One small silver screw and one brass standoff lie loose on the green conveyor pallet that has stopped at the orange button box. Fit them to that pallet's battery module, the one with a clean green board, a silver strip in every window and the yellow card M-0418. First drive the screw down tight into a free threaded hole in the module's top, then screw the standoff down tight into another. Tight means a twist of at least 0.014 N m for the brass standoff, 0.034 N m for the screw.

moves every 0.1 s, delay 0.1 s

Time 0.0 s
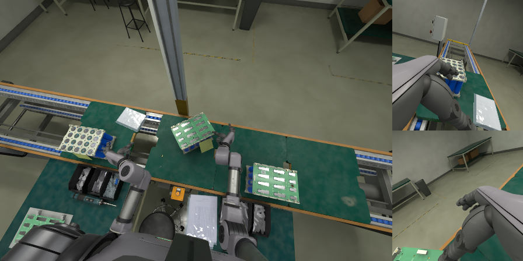C569 R542695329468555577593502537096t515488623i526605624m505606625r484606622l460602603e534652202 L400668296486561578599508511096t515512623i526395624m505394625r484394622l460398603e420643182

hold
R500497500 L500497500
R500490500e500491500 L500490500e500491500
R500482500e500482500 L500482500e500482500
R500476500e500477500 L500476500e500477500
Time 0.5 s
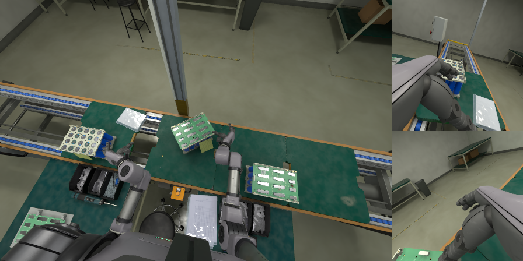C569 R542693329468555577593502537096t515488623i526605624m505606625r484606622l460602603e534652202 L400666296486561578599509511096t515512623i526395624m505394625r484394622l460398603e420643182

R500474500e500478499 L500474500e500478500
R500476500e500479499 L500476500e500479500
R500481500e500479501 L500481500e500479500
R500490500e501483502 L500490500e501483500
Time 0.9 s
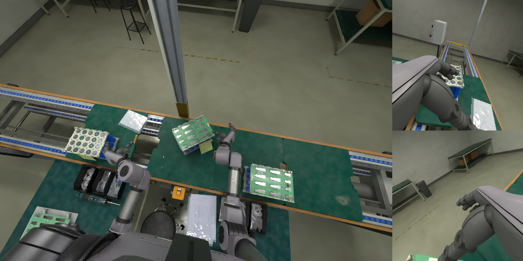C569 R543691332468555577593502537096t515488623i526605624m505606625r484606622l460602603e535650205 L401664300486561578599508511096t515512623i526395624m505394625r484394622l460398603e421641186

hold
hold
hold
hold
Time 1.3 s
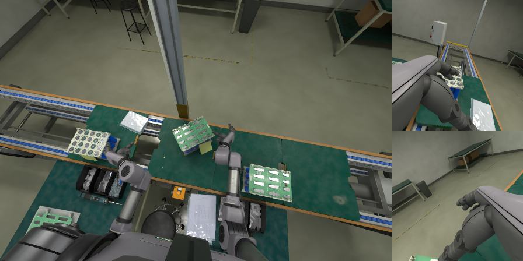C568 R542695329468555577593502537096t515488623i526605624m505606625r484606622l460602603e534651203 L400668297486561578599508511096t515512623i526395624m505394625r484394622l460398603e420642182

hold
B502498505
B507492516
B513484531
B520477546
